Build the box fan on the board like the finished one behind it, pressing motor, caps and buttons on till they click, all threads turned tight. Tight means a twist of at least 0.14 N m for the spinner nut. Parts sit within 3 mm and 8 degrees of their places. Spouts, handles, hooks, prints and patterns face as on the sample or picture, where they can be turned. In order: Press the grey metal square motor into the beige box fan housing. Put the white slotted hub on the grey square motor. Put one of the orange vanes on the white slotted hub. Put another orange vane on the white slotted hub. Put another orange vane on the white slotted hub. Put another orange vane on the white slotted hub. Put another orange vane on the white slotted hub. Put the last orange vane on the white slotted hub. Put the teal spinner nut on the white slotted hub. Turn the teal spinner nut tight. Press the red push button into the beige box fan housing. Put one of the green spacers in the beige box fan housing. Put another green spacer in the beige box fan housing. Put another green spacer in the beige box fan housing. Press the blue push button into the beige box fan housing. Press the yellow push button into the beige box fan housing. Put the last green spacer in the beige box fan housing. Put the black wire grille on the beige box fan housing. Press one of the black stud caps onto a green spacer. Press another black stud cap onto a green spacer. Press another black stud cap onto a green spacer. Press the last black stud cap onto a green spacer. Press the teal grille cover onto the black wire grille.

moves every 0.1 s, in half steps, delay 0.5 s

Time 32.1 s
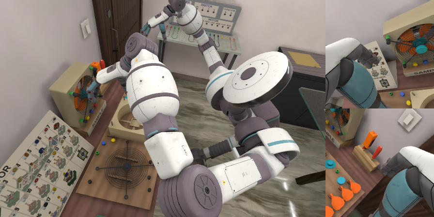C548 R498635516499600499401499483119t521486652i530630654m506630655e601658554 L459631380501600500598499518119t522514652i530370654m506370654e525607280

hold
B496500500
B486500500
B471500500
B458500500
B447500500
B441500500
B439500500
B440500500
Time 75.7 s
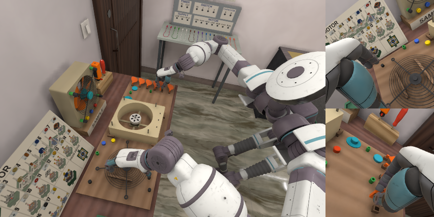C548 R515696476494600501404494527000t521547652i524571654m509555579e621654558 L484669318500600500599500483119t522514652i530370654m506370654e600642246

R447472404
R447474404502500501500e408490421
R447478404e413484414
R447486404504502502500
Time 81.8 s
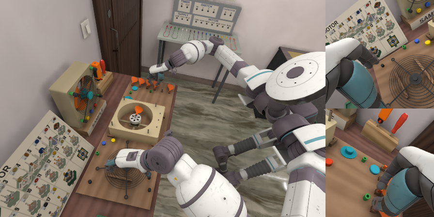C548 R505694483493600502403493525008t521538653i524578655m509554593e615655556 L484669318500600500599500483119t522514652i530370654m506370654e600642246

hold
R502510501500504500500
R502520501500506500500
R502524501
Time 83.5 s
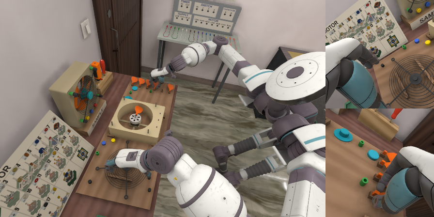C548 R507707489494600501404493527001t521543653i524575655m509554593e622655558 L484669318500600500599500483119t522514652i530370654m506370654e600642246

Rt501506498i501494498m500500497
Rt501510497i501492497m500499496
Rm500500496
Rt501509497m500500496
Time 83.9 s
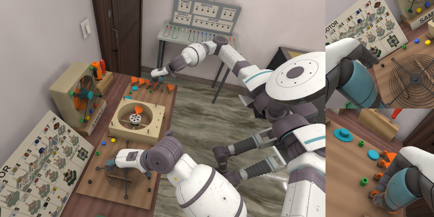C548 R507706489494600501404493527000t521546653i524572655m509554593e622655558 L484669317500600500599500483119t522514652i530370654m506370654e600642246

Rm500500496
Rm500500496
Rt501508498m500500496
hold
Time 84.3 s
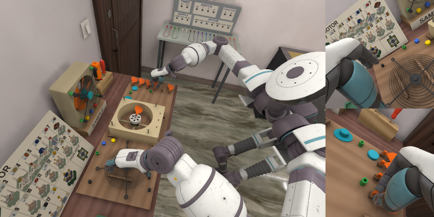C548 R507707489494600501404493527000t522546653i524570655m509554590e622655558 L484670318500600500599500483119t522514652i530370654m506370654e600642246

R500494500m500500496
R500484500
R497474492500498500500
R491466478500492500500i501492497m500501498
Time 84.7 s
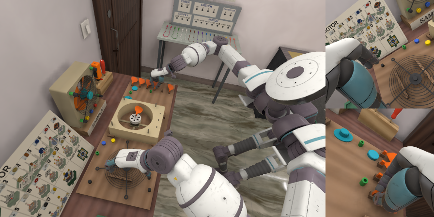C548 R507707489494600502404493527000t522547653i524570655m509554585e622655558 L484669318500600500599500483119t522514652i530370654m506370654e600642246

R482460455501484498500
R470456434501476498500
R465458418501470498500e430502474
R461460412502468501500e428500471
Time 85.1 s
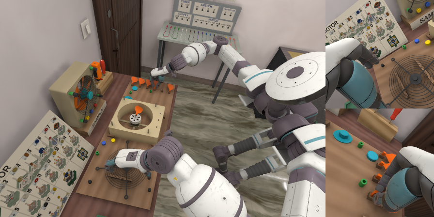C548 R507704489494600502404493527000t521547653i524570655m509554580e622655558 L484670318500600500599500483119t522514652i530370654m506370654e600642246

R463462412502466501500e432498471
R465468413502464501500
R464470415500464500500
R464472415499464502500
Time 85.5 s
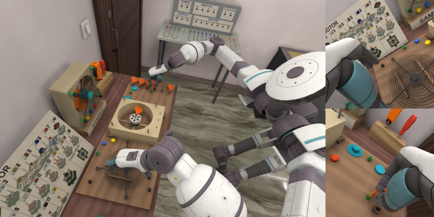C548 R503696478494600501401494513000t521547653i524570654m509555579e615656556 L484669318500600500599500483119t522514652i530370654m506370654e600642246

R464474415501464503500
R462476414501464503500e436498457
R463478412500464500500e435494452
R462480410500466500500e433496446
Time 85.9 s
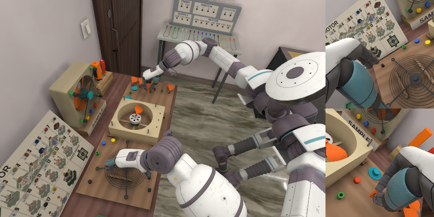C548 R495688459494600501401494487000t521547653i524570654m509555579e599656549 L484669318500600500599500483119t522514652i530370654m506370654e600642246

R461486407499466502500e435500443
R461496404501466503500e435504438
R464510415501470503500
R471530432499476502500
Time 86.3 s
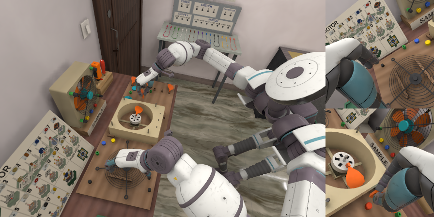C548 R487683440493600501408494461000t521547653i524570654m509555579e585656540 L484670318500600500599500483119t522514652i530370654m506370654e600643246

R480538459499482502500
R493538483
R499526497
R502514501
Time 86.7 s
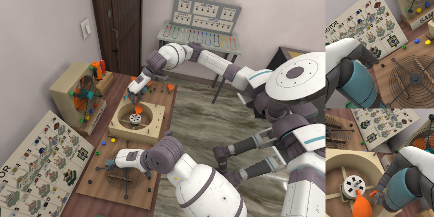C548 R478680420492600500421494439000t521547653i524570654m509555579e570656527 L484670318500600500599500483119t522514652i530370654m506370654e600642246

hold
hold
hold
R499502502500502500500
